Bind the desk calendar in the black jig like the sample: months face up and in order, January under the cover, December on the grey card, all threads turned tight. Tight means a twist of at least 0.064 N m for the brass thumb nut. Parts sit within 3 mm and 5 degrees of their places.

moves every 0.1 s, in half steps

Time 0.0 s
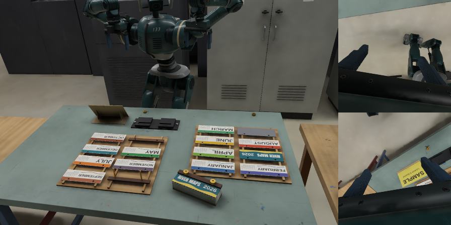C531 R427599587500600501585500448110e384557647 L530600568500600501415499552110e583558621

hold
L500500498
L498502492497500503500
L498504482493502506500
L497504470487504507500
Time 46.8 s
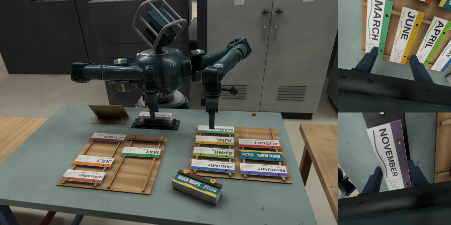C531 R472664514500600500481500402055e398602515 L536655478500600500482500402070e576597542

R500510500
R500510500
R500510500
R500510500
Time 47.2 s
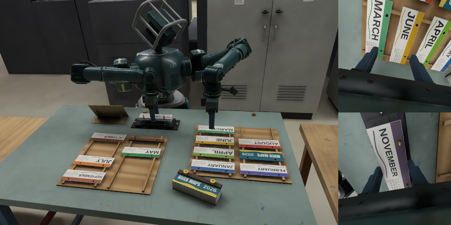C531 R472666514500600500481500402055e398603514 L536655478500600500482500402070e576597542

R500510500
R500512500
R500512500
R500510500
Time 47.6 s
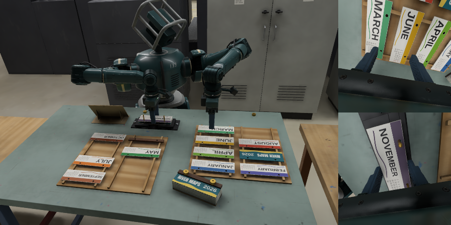C531 R472668514500600500481500402055e398604513 L536655478500600500482500402070e576597542

R500510500
R500510500
R500510500
R500514500
R500500500
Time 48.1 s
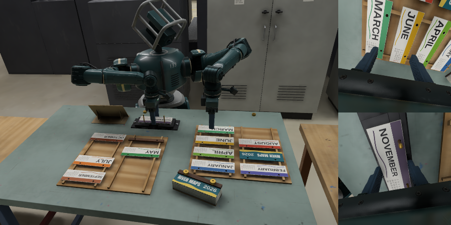C531 R472670514500600500481500402055e398604513 L535654478500600500482500402070e576597542

hold
hold
hold
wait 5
R500500500500500500515
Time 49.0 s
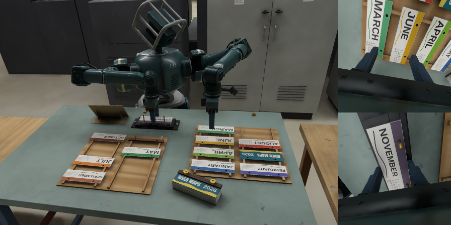C531 R473670514500600500481500402055e398604513 L536655478500600500482500402070e576597542

hold
hold
hold
R500492500
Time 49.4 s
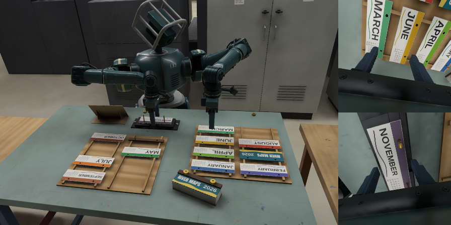C531 R472670514500600500481500402070e398604513 L536655478500600500482500402070e576597542

R500478500
R500458500
R500436500
R488422494
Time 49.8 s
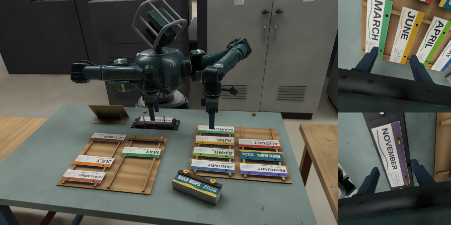C531 R472661514500600500481500402070e397601515 L536655478500600500482500402070e576597542

R468422485
R445436474
R424462462e439506530
R412482455e431518532
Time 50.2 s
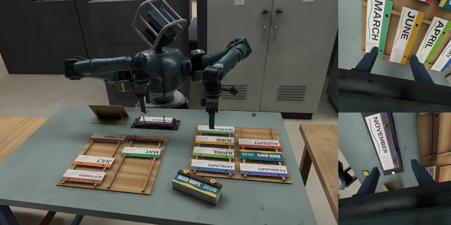C531 R461647509501600500481500402070e387600521 L536655478500600500482500402070e576597542

R407494454500502502500e433526532
R407504454e439530530
R409512453e444534531
R412524455e449538530
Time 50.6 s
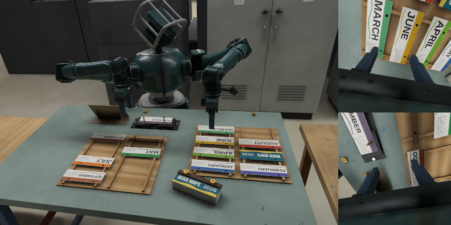C531 R441647498500600501480501402070e374606528 L536655478500600500482500402070e576597542

R414540458e453540529
R424552462
R430560463498500500500
R446556471
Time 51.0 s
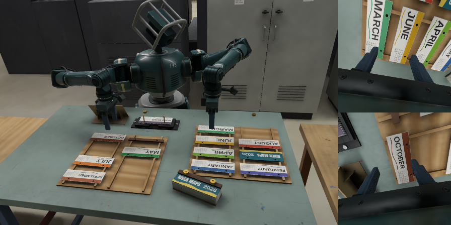C531 R424658490500600501480501402070e364615533 L536655478500600500482500402070e576597542

R467544483
R484528491
R495512497
hold
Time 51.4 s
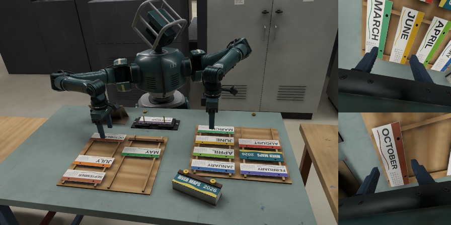C531 R419665487500600500480500402070e362619535 L536655478500600500482500402070e576597542

hold
R500500500
R500508500
R498522500
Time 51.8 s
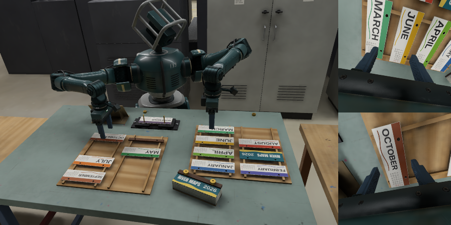C531 R420666487500600500480500402070e362619535 L536655478500600500482500402070e576597542

R498532500500502500500
R500534500
R500528500
hold
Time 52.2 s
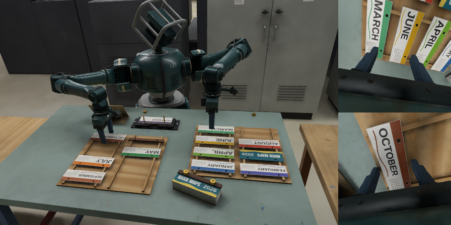C531 R419672488500600500479500402070e361621535 L536655478500600500482500402070e576597542

hold
R502500500500500500479
hold
R500500500
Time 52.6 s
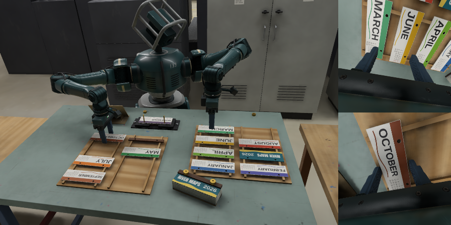C531 R419672487500600500479500402057e362621535 L536655478500600500482500402070e576597542

hold
hold
hold
R500496500500500500493
R502480502500500500504
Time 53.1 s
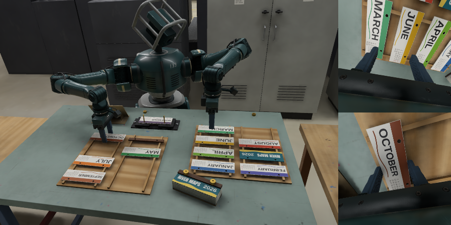C531 R419672488500600500479500402055e361621535 L536655478500600500482500402070e576597542

R507458505
R522434514e513470493
R538418522e520458489
R554414529e527454484
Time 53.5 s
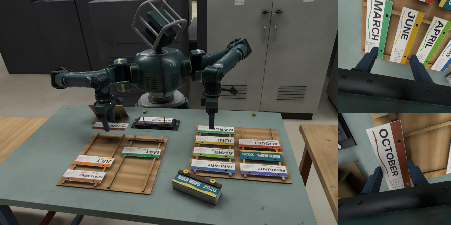C531 R425657491500600500479500402055e364615534 L536655478500600500482500402070e576597542

R564424537
R578446544
R589470549
R596488554502498500500
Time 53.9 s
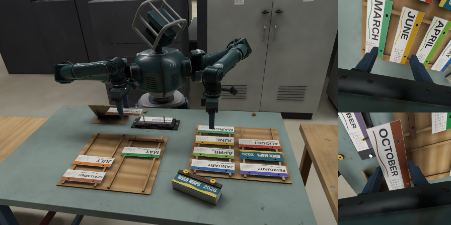C531 R443646501499600500479500402055e373607528 L536655478500600500482500402070e576597542

R597498556e561460470
R597504556
R596508554500498498500
R589526549
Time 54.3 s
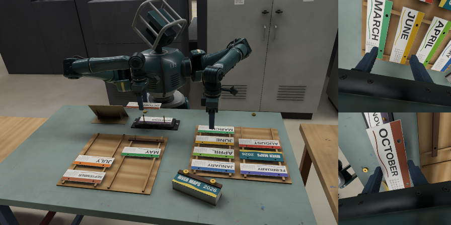C531 R464648513499600500481500402055e387599521 L536655478500600500482500402070e576597542

R578540544
R551546527
R526544515
R509528504
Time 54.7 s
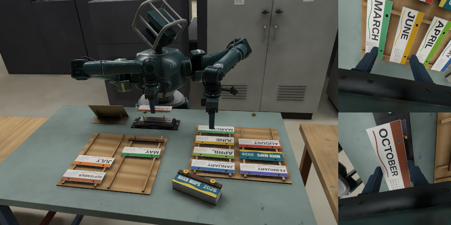C531 R473657518500600500481500402055e398599516 L536655478500600500482500402070e576597542

hold
hold
hold
R500500498
R498500492
